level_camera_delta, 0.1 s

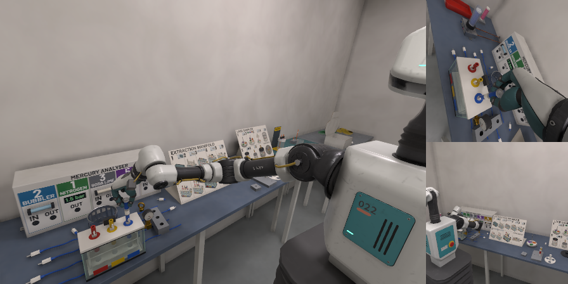R -279 458 593, 0 99 15, -99 -2 13, 9, tips 15 35 124, 24 58 126, 6 59 125, -10 40 63, -21 39 58. Base. Camera 685, 2 33 95, 100 -7 0

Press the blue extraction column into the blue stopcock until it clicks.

R499497500500500500491t500508498i499495498m500496498r500500497l501501497
